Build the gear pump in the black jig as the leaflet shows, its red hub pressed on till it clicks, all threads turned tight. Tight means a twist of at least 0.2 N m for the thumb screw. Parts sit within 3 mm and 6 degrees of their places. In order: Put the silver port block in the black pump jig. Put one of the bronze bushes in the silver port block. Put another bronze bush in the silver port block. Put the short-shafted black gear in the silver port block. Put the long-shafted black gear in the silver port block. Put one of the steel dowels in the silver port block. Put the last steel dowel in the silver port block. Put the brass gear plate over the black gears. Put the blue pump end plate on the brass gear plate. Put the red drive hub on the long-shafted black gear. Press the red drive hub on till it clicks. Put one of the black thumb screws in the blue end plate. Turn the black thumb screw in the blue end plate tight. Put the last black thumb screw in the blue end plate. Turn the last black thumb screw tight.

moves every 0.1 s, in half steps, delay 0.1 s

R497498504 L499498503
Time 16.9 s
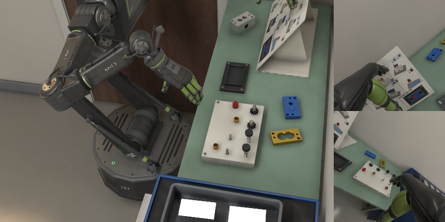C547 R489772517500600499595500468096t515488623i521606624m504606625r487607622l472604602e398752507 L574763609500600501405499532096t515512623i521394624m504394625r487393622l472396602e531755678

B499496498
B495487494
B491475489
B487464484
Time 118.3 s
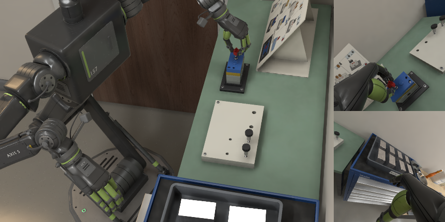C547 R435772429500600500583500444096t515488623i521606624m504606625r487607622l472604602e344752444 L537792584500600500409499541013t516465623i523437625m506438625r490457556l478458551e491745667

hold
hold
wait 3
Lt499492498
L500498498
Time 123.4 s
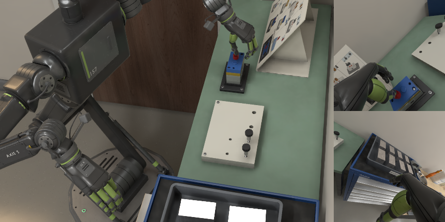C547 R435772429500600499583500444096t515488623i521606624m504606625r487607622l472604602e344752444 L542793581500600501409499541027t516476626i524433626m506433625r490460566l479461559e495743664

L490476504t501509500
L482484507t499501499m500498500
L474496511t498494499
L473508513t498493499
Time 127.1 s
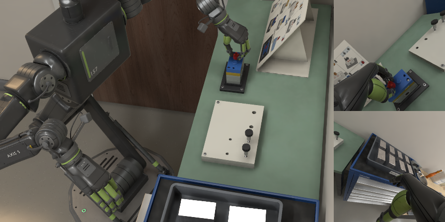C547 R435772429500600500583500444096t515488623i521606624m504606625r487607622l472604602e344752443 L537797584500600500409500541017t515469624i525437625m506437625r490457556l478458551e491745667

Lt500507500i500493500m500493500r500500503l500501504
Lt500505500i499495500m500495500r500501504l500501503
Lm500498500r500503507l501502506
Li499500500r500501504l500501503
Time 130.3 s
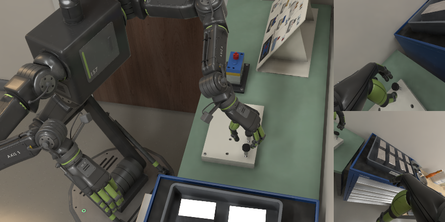C547 R435772429500600500583500444096t515488623i521606624m504606625r487607622l472604602e344752444 L536797485500600501409500541037t515479624i524427625m506427625r490460566l479461559e516733572

hold
L500496506
hold
hold
hold
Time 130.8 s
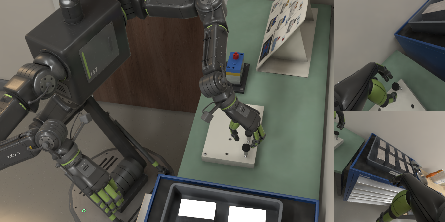C547 R435772429500600500583500444096t515488623i521606624m504606625r487607622l472604602e344752443 L536797486501600501409500541037t515479624i524427625m506427625r490460566l479461559e516733572

L502514500500500502500t500498500i500501500m500501500e498504492
L504528500t501491499i500505499m500504499r500500498l500500499
L502530502t500497500i500502500m500502500r500501500l500501500
L500524502t500491498i500505499m500505499r500500498l500500498
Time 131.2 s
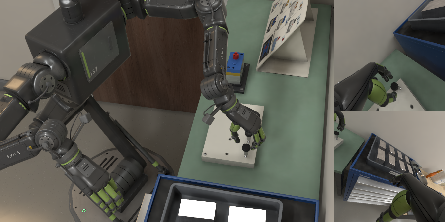C547 R435772429500600500583500444096t515488623i521606624m504606625r487607622l472604602e344752444 L537802485500600501409499541029t516474624i524431625m506430625r490460565l479461559e516735571

L500516504t499500500i500500501m500500501r500500501l500500501
L500508504t500493498i500504499m500504499r500499499l500500499
L500502504t500501501i500501500m500501500r500500501l500500501
Lt501493499i499505499m500505499r500500499l500500499
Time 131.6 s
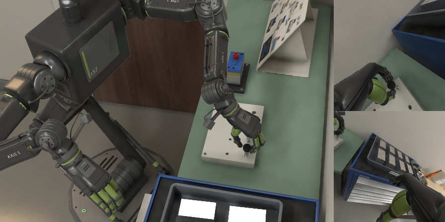C547 R435772429500600500583500444096t515488623i521606624m504606625r487607622l472604602e344752444 L537805486500600501409499541022t515470623i524433625m506432624r490460565l478461558e516737571

Lt500501500i500500501m500501500r500500501l500500501
Lt501492498i500504499m500504499r500500499l501500499
Lt501485496i499508498m500507498r500500497l501499497
Lt501484495i499509497m499508497l501499497
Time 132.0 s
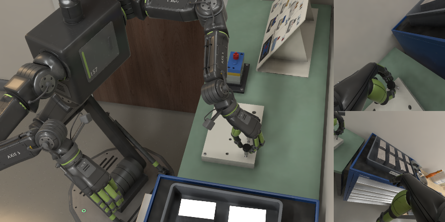C547 R435772429500600500583500444096t515488623i521606624m504606625r487607622l472604602e344752444 L537805486500600501409499541019t515469623i524435625m506434624r490460564l479461558e516737571

Lt501484495i499509498m499509497r500500497l501500498
Li499510498r500500497l500500498
Lt501484495m500509497l500500498
Lt501483495r500500497l500500498
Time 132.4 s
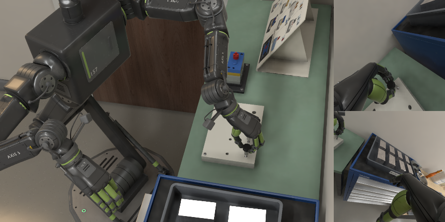C547 R435772429500600500583500444096t515488623i521606624m504606625r487607622l472604602e344752444 L537805486500600501409499541017t515468623i524436625m506435624r490460560l479460555e516737571

Lr500499497l500499498
hold
L498486502
L498474502i498509497r499499499l500499499
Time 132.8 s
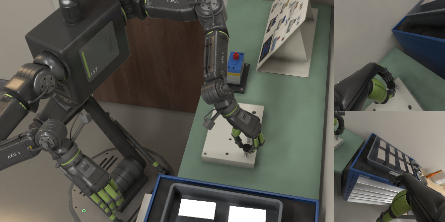C547 R435772429500600500583500444096t515488623i521606624m504606625r487607622l472604602e344752444 L537804486500600501409499541017t515468623i524436625m506435624r490459557l479459552e516736571

L500466502
L500464504
L498454504r500499499
L496444508e496466504
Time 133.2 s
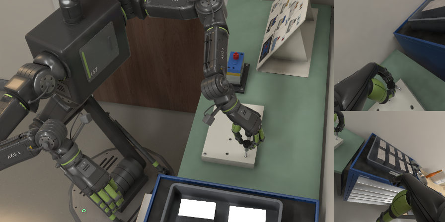C547 R435772429500600500583500444096t515488623i521606624m504606625r487607622l472604602e344752444 L537798486500600501409499541018t515468624i523436625m506435624r490458557l478458551e516733572

L491436528500490500500
L482440555500478500500
L476458579500468500500
L470478595500462500500
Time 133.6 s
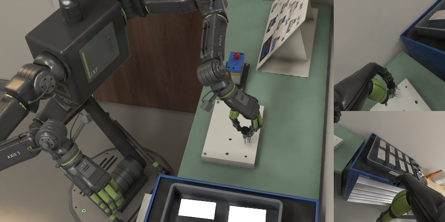C547 R435772429500600500583500444096t515488623i521606624m504606625r487607622l472604602e344752443 L534785493500600501405500531018t515468624i523436625m506435624r490458556l478458551e517724579

L469490602500458500500e506476548
L471492601502458500500
L473490601502458502500
L479490603500456502500
